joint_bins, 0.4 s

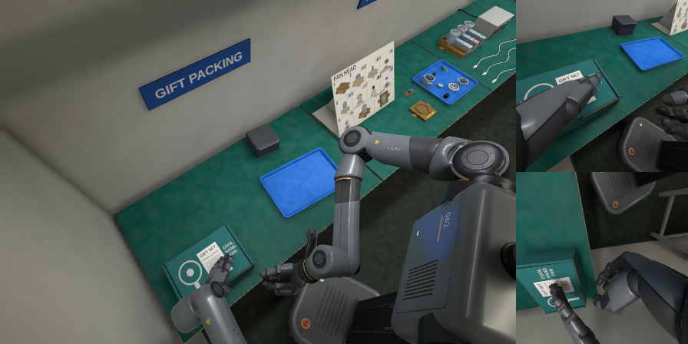R joints 55 27 -96 119 13 -67 -76, 405 132 981, 84 42 -33, -42 13 -90, 18, tips 17 30 123, 25 64 124, 6 64 124, -13 40 67. L joints 23 48 -34 93 84 -74 3, 480 183 914, -61 -24 -75, -70 60 38, 28, tips 58 -103 74, 33 -143 97, 6 -153 102, -22 -144 97. Torso joints 790. Base. Camera 383 272 1838, 21 -45 -87, -89 -46 2

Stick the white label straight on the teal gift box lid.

128 128 128 129 127 127 129 47 128 128 128 128 128 128 128 128 128 128 128 128 117 141 136 150 131 127 135 75 128 128 128 128 128 128 128 128 128 128 128 128 128 128 128 128
